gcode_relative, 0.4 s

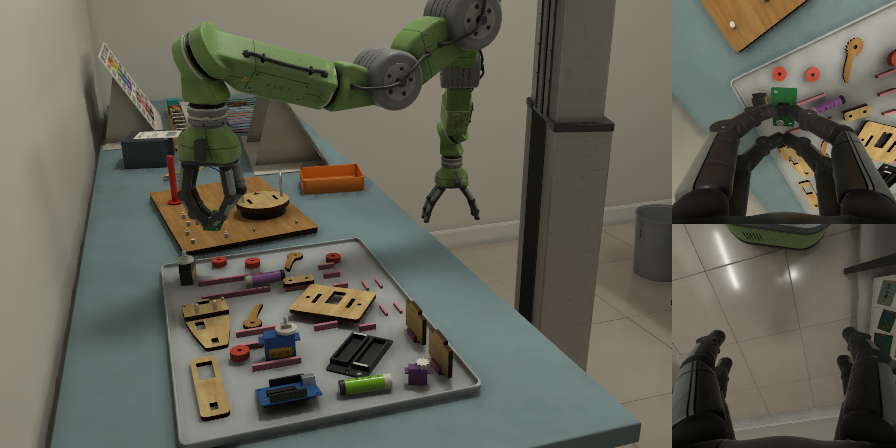R 71 -458 601, 0 0 -100, 99 13 0, 126, tips 18 -74 147, 18 74 147, -18 74 147, -18 -74 147. L 536 434 937, 6 -2 -100, -99 9 -6, 11, tips 18 12 147, 18 -16 147, -18 -6 145, -18 5 146. Base. Camera 259 1453 1314, 7 -93 -36, -100 -6 -3

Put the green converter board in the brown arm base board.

T2 G91 G1 X20.8 Y-41.8 Z0.2 A-0.2 B-2.1 C-27.1 S0.0
